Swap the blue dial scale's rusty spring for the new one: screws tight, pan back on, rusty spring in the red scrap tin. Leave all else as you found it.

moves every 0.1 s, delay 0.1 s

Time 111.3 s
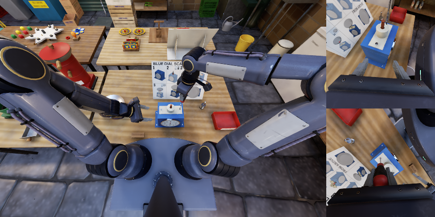C562 R527623333500600500458500409029e582539284 L479654322567572520529500404072e425537290 E500562

R501503498500439500500e511510510
R501503498500441500500
R501503499499440500500
R501503499500440500500
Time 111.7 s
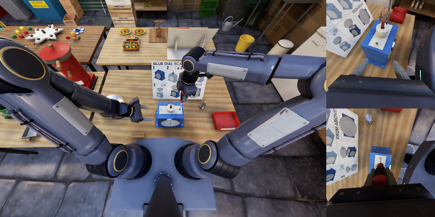C562 R527623333500600500540500408029e586542287 L479653322567572520529500404072e425537290 E500562

R501502498500440500500
R501502498500441500500e513514513
R500503499500440499500
R501503499500439500500
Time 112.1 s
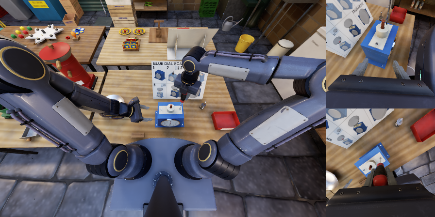C562 R527623333500600500591500459029e589545290 L479653322567572520529500404072e425537290 E500562

R501503499500440500500e515521517
R501503499500441500500e517527521
R501502499500440500500
R501502499500443500500
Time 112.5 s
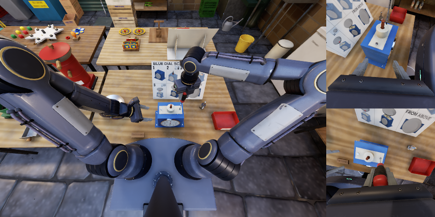C562 R527623333501600501587499550029e596556299 L479653322567572520529500404072e425537290 E500562

R501502499500464500500
R500502499500485500500
hold
hold
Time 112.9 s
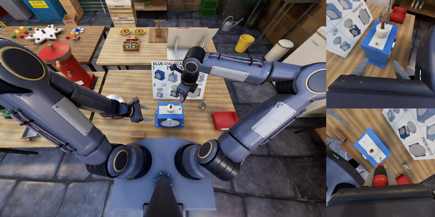C562 R527623333500600501559499581029e598559301 L479653322567572520529500404072e425537290 E500562

R500498499500499500500
R500494499500503500500
R501493499500523500500
R500496498500544500500
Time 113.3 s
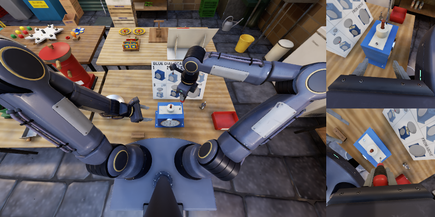C562 R527622332500600500562499578029e597557299 L479653322567572520529500404072e425537289 E500562

R500499498500555500500e490480485
R500499499501558500500
R500499499501559500500
R500499499500560500500
